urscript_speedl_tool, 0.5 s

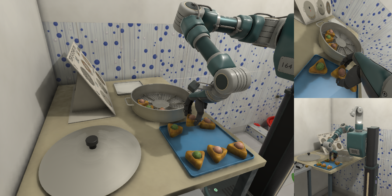R 182 337 518, -8 100 2, -24 -4 97, 44, tips 15 17 125, 24 76 125, 7 76 125, -9 40 61, -22 40 56. Base. Camera 1194, 1 45 89, 100 -3 0

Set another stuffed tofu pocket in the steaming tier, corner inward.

speedl(in_tool([0.066, 0.138, -0.105, 0.00, 0.00, 0.14]), a=5)
rq_move(180)
set_thumb([0.000, 0.000, 0.000])
set_index([0.000, 0.000, 0.000])
set_middle([0.000, 0.000, 0.000])
set_ring([-0.002, 0.002, -0.001])
set_little([0.000, 0.000, 0.000])
set_base([0.000, 0.000, 0.000])
